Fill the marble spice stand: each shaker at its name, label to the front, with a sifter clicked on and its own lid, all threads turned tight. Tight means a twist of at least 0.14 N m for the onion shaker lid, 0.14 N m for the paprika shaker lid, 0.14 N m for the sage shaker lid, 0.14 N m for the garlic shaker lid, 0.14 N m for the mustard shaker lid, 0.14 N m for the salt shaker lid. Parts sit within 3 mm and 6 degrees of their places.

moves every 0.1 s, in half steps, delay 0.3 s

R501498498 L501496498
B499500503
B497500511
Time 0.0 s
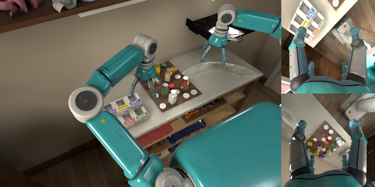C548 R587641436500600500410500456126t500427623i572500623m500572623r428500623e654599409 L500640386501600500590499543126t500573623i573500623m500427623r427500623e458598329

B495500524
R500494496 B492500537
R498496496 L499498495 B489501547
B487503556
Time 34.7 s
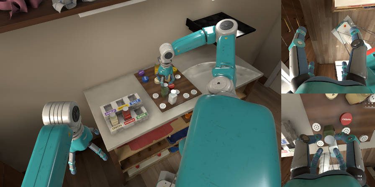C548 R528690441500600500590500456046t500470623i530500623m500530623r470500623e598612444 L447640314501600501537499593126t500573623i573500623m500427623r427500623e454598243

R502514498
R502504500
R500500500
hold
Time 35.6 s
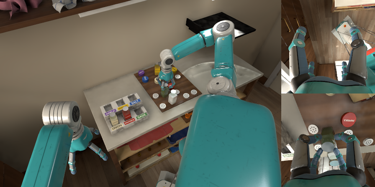C548 R529697441500600500590500456045t500471623i530500623m500529623r470500623e596614445 L447640314501600501537499593126t500573623i573500623m500427623r427500623e454598243

Rt500504500i496500500r504500500
Rt500504500i496500500m500496500r504500500
Rt500499500i496500500m500496500r505500500
Rt500499500i495500500r500500501
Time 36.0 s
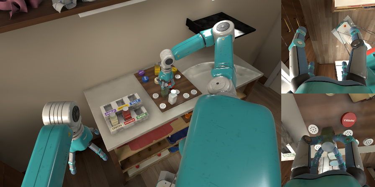C548 R529697441500600500590500456034t500476623i524500623m500524623r476500623e596614445 L447640314501600501537499593126t500573623i573500623m500427623r427500623e454598243

Rt500505498i493500497m500494498r507500497
Rt500516494i480500490m500481491r520500490
Rt500522489i471500482m500472483r530500482
Rt500517492i476500487m500477487r525500487
Ri477500487r524500487
hold
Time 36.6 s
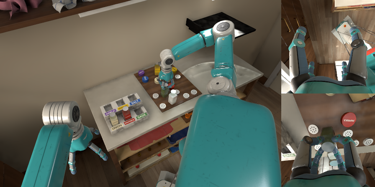C548 R529697441500600500590500456028t500479623i521500623m500521623r479500623e596614445 L447640314501600501537499593126t500573623i573500623m500427623r427500623e454598243

hold
R500482498
R499466496
R490448488502508500500
R477436478502520500500t500517491i476501486m500476487r525501486
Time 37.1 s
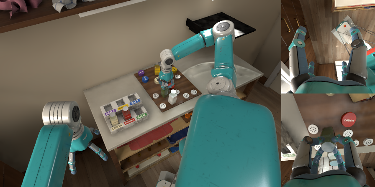C548 R529697441500600500590500456028t500479623i520500622m500521622r479500623e596614445 L447640314501600501537499593126t500573623i573500623m500427623r427500623e454598243

R461436464500540500500t500520489i473501483m500473484r528501483
R444444451500560500500t500522487i470501481m500470481r531501480
R430454439500574500500t500523487i469501480m500469480r532501479e423506515
R419460430500584500500i469501480r532501479e405502512
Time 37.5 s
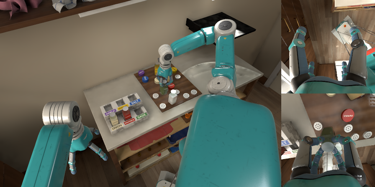C548 R526686438500600500585501447028t500479623i520500622m500520622r479500623e596612444 L447640314500600501537499593126t500573623i573500623m500427623r427500623e454598243

R412466422500588500500i469501480
R412474422500590500500
R416484425500586500500
R423494430500580500500
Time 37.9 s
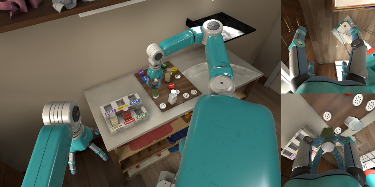C548 R510677424500600500544500410027t500480622i520500622m500520622r479500622e582613447 L447640314500600501537499593126t500573623i573500623m500427623r427500623e454598243

R437512444502568500500
R455530461502556502500
R477548478500544502500i469501480r532501480
R493552491500534502500i469501480r532501480
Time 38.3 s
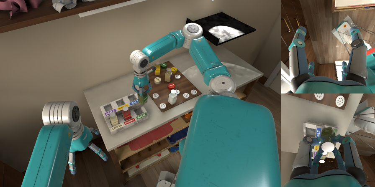C548 R492675408501600500485500401027t500480622i520500622m500520622r479500622e558616445 L447640314500600501537499593126t500573623i573500623m500427623r427500623e454598243

R500540498500518502500i469501480r532501480
R502522500500506500500i469501480r532501480
R502508500i469502480r531502480
R502502498i469502480r531502480
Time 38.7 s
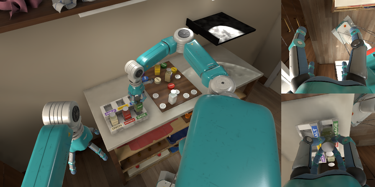C548 R488686404500600500456500410027t500480622i520500622m500520622r479500623e548620443 L447640314501600501537499593126t500573623i573500623m500427623r427500623e454598243

Ri469502480r531502480
Rt500523486i469502480r531502479
Ri469502480r531502479
Ri469502480r531502479
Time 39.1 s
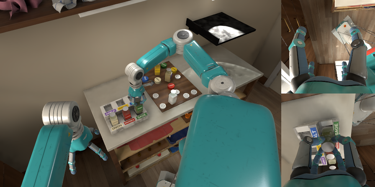C548 R488688404500600500455500411027t500480622i520500622m500520622r479500622e548622443 L447640314501600501537499593126t500573623i573500623m500427623r427500623e454598243

Ri469502480r531502480
Ri469502480r531502480
Ri469502480r531502480
Ri469502480r531502480
R502498500i469502480r531502480
R502500500500504500500i469502480r531502480
R500502502500506500500i469502480m501469479r531502480
R500504502i469503480r531503480
R502506500i469503480r531503480
R502506498i469503480r531503480
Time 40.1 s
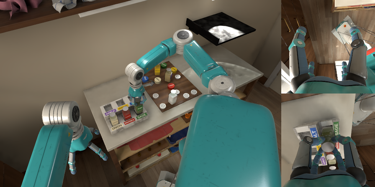C548 R488688404501600500454500411027t500480622i520500622m500520622r479500622e548622443 L447640314501600501537499593126t500573623i573500623m500427623r427500623e454598243

R502506498i469503480r531503480
R502508500i469503480r531503480
R502508500i469503480r531503480
R502506500i469503480r531503480
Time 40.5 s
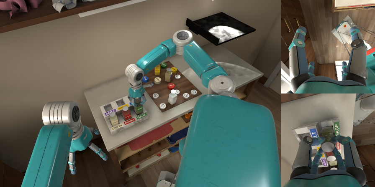C548 R487690404501600500453500412027t500480622i520500622m500520622r479500622e548623443 L447640314501600501537499593126t500573623i573500623m500427623r427500623e454598243

R502506500i469503480r531503480
R502506498i469503480r531503480e500496500
R500506498i469503480m501469479r531503480
R500506498i469503480m501469479r531503480
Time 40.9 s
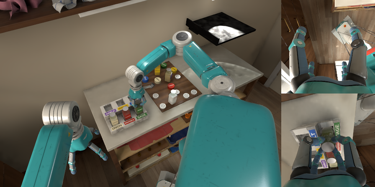C548 R487693405501600500453500412027t500480622i520500622m500520622r479500622e547624444 L447640314501600501537499593126t500573623i573500623m500427623r427500623e454598243

R502508500i469503480m501469479r531503480
R502508500i469503480m501469479r531503480
R502506500i469503480m501469479r531503480
Ri469503480m501469479r531503480
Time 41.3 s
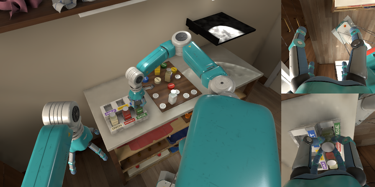C548 R487695404501600500453500412027t500480622i520500622m500520622r479500622e547624443 L447640314501600501537499593126t500573623i573500623m500427623r427500623e454598243

R502496498i469503480m501469479r531503480
Ri469503480m501469479r531504480
Ri469504480m501469479r531504480
R500496500i469504480m501469479r531504480
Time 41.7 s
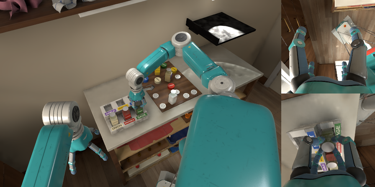C548 R488696405500600500453500412027t500480622i520500622m500520622r479500622e547625443 L447640314500600501537499593126t500573623i573500623m500427623r427500623e454598243

Ri469504480m501469479r531504480
Ri469504480m501469479r531504480
R502498498t500518491i476502487m501475486r524502487
Rt500506497i491501496m500491496r509501496
Rt500499500i501500500m500501500r499500500
Rt500498500i502500500m500502500r498500500
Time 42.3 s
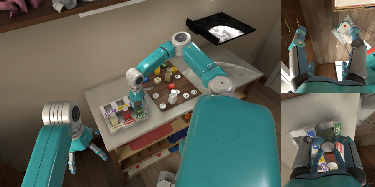C548 R487696405501600500453500412027t500480622i520500622m500520622r479500622e547625443 L447640314501600501537499593126t500573623i573500623m500427623r427500623e454598243

Rt500497500i503500500m500503500r497500500
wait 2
Ri501500500r499500500
R500494500t500496500i505500500m500505500r495500500
R500480500t500495500
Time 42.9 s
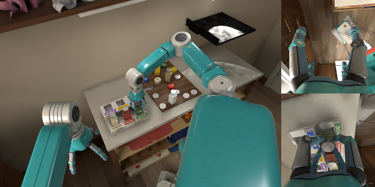C548 R487696405501600500453500412035t500476623i524500623m500524622r476500623e547625443 L447640314501600501537499593126t500573623i573500623m500427623r427500623e454598243

R502464500i505500501m500505501
R511446510500496500500
R521436523500488500500
R536442546500480502500i501500500m500501500r499500500
R549458566500474500500t500499501
